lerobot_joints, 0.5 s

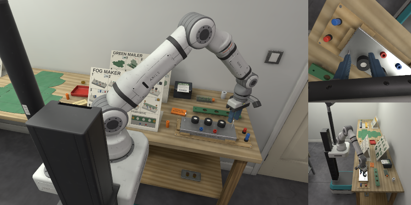R joints 57 44 89 0 47 81, 387 -503 124, -1 0 -100, -67 74 0, 36. Torso joints 588. Base. Camera -433 -248 734, 81 15 -57, 20 -98 3
{"j1.pos": 56.9, "j2.pos": 43.7, "j3.pos": 89.2, "j4.pos": -0.4, "j5.pos": 47.3, "j6.pos": 81.3, "grip.pos": 33, "t1.pos": 587.9, "forward.pos": 0.0, "left.pos": 0.0, "turn_left.pos": 0.0}

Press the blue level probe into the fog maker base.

{"j1.pos": 59.6, "j2.pos": 47.2, "j3.pos": 83.5, "j4.pos": -0.1, "j5.pos": 49.2, "j6.pos": 16.2, "grip.pos": 33, "t1.pos": 587.8, "forward.pos": 0.1, "left.pos": 0.0, "turn_left.pos": 0.0}
